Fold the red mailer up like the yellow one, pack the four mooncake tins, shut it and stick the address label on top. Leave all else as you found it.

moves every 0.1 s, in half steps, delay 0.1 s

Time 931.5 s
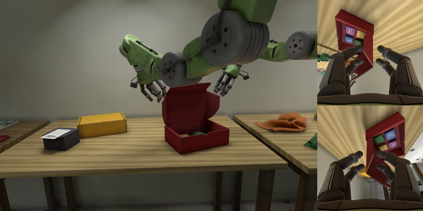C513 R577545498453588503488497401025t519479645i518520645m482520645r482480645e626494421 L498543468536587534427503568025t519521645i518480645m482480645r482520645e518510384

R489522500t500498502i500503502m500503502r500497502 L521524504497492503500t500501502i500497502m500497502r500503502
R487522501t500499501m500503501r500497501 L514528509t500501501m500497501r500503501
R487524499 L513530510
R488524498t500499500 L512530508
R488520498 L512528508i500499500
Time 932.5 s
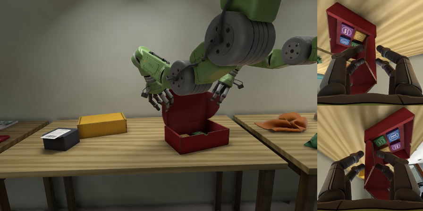C513 R572555498453588503487497401028t519478647i518522647m482522646r482478647e624497422 L504555472532588534424503564028t519522647i518478647m482478646r482522647e522514384

Rt500505500i500495500m500495500r500505500 Lt500495500i500505500m500505500r500495500
hold
Rt500505500i500494500r500505500 Lt500495500i500505500r500495500
Rt500505500i500494500m500495500r500505500 Lt500495500i500505500m500505500r500495500
Rt500505500i500494500m500495500r500505500 Lt500495500i500505500m500505500r500495500
Rt500505500i500494500m500495500r500505500 Lt500495500i500505500m500505500r500495500
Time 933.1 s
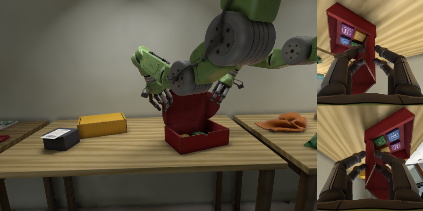C513 R572555498453588503487497401012t519486647i518514647m482515647r482485647e624497422 L504555472532588534424503564014t519514647i518485647m482485647r482516647e522514384

Rt500505500i500494500m500495500r500501500 Lt500495500i500506500m500505500r500500499
Rt500505500i500499500m500495500r500500499 Lt500495500i500500499m500505500r500501500
Rt500505500i500500499m500495500r500500499 Lt500495500m500505500
Rt500505500m500495500 Lt500495500m500505500
Rt500504500m500495500 Lt500496500i500499500m500505500
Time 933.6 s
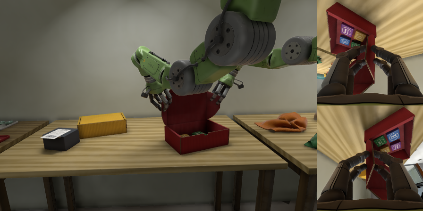C513 R572555498453588503487497401003t519493647i518512647m482508647r482485646e624497422 L504555472532588534424503564005t519507647i518486646m482492647r482517647e522514384

Rt500503498i500492497m500495497r500506498 Lt500497499i500506499m500505498r500493498
Rt500508495i500483493m500488493r500515494 Lt500491495i500516494m500513493r500483493
Rt500513492i500475488m500481489r500522490 Lt500486492i500523489m500519488r500476489
R501498497t500514492m500483490 Lt500486492i500523489m500518489
Rm500484491
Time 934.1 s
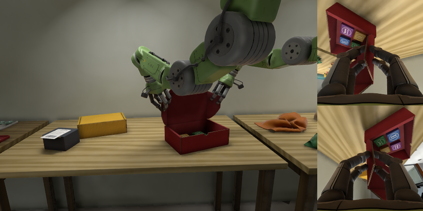C513 R572555499453588503487497401000t519495645i518509646m482503644r482489645e624497422 L504555472532588534423503564000t519503645i518489645m482498644r482512646e522514384

Li500521490m500517491r500480491
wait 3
R500498494503508503500 L505498496504492499500
R499500487507522506500 L510500492510478498500
R499502481508532510500 L515502488514468499500
R498502479509536512500 L516502485514464499500
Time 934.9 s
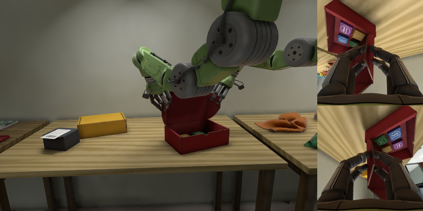C513 R572556498451587511477499403000t519495645i518509646m482503644r482489645e626501414 L505556471529586541417501556000t519503645i518490645m482497645r482512646e526519378

R497502482511536513500 L515502488514464499500
R498504484511536511500 L513502490515466500500m500518489
R499504486509536512500 L513504490515466500500
R499504486509536512500t499513493m500483490r500517492 L513504490516464498500
R498504484511534511500 L513504490516464498500t499488493m500520488r500483491
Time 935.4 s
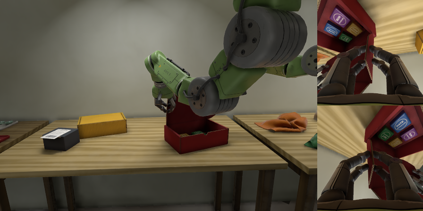C513 R571557494451580535445504416000t519495645i518508645m482505645r482491645e630507398 L508557469512580559403496525000t519504645i518490645m482496645r482510646e536526363

R497502482511536513500 L513502489516464498500
R497502482511536513500i500480490m500481489r500514493 L515502488514464499500m500522487r500485492
R497504482511536511500 L515504488514464499500
R498506484511536513500 L513506490517464500500t500486493i500518491r500486493
R497508482511536513500t500514493i500482491m500479488r500512494 L513506490519464499500i500517492m500521488r500486494
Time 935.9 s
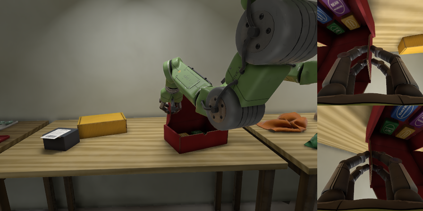C513 R570558490460571558420504440000t518494646i518507645m482506645r482492644e634510386 L512558467491571570400496491000t518505646i518492645m482495646r482509645e543530351

R496508480512534515500 L515508488519464499500
R497510477515534516500 L517510484521466498500m500522487r500488495
R499516477519532516500 L519514484526470500500
R500520474524526516500 L518520480529474503500m500524486
R504526473529520519500 L515524477532480505500i500516492m500525485
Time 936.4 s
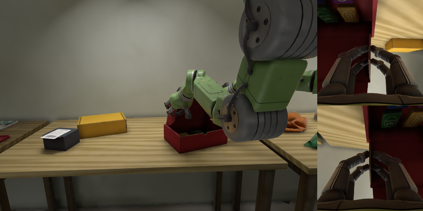C513 R569561485472557577406500466000t518494646i518507645m482506646r482493644e638515378 L515561464469557576408501461000t518506646i518492645m482494646r482508645e546532338

R507530474532514520500m500477487r500511495 L514528475535486507500
R510534477535506516500 L509532475537494511500m500523486
R514534481534496510500 L504532477534504515500
R516532485530490505500 L501530480526512518500
R516524491525484497500 L496524484516518519500m500524485r500489494
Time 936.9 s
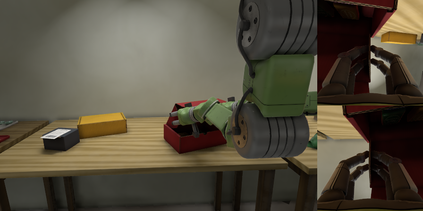C513 R571568479469528591405496469000t518493646i518507645m482506646r482492644e645527373 L518568458461528588409504458000t518506646i518492645m482494646r482508645e546534327

R517516495520480492500 L490516487508520520500t500485492m500525484
R514510499512486493500 L494508490503512514500m500524485
R509504501506496498500 L496502495502504506500
Rt500516492i500483492
L497498497
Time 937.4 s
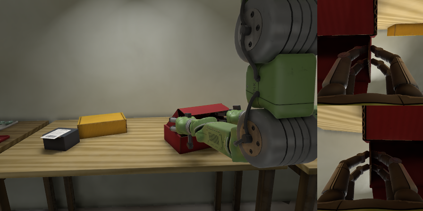C513 R572571478460519590409505458000t518494646i518507645m482506645r482492645e646530369 L518571456469519593405495469000t518506646i518492645m482494646r482508645e548535325

Lt500485493r500490496
hold
Lt500488495i500513495m500520489r500492497
Lt500495498i500505498m500508497r500497499
Lt500500499i500499500m500499500r500500499
Lt500501500r500501500
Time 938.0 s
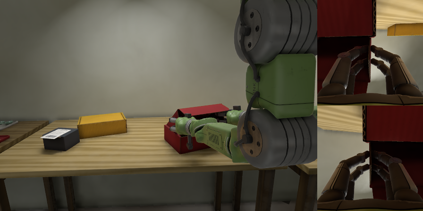C513 R573571478460519590409505458000t518494646i518507645m482506645r482492645e646530369 L518571456469519593405495469000t518506646i518491645m482493647r482508645e548535325

Lt500502499i500499499m500499499r500502499
Rt500515492m500477486r500511495 Lt500503500i500499499m500499499r500503500
Lt500506500i500495500m500495499r500506500
Lt500512501i500487501m500488500r500512502
Lt500516501i500479501m500480500r500517502
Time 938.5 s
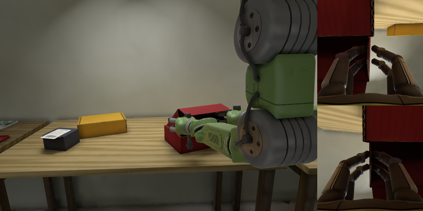C513 R573571478460519590409505459000t518494646i518507645m482506645r482492645e646530369 L517571456468519593405495469013t518513646i518485646m482486646r482514645e548535325

Lt500519500i500479501m500480500r500520501
Lt500519500i500481500m500481500r500521500
Lt500519500i500483500m500483500r500521500
Lt500518500i500482500m500482500r500520500
Lt500516500i500484500m500483500r500518500
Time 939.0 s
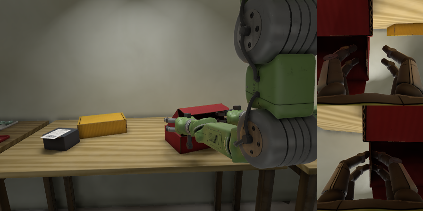C513 R573571478461520590409505459000t518494646i518507645m482506645r482492645e646530370 L517571456468519593405495469070t518542647i518456647m482458647r482544647e548535325

Lt500511500i500490500r500510500
Li500496500m500494500r500504500
hold
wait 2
Rm500476485r500510495
L502498495
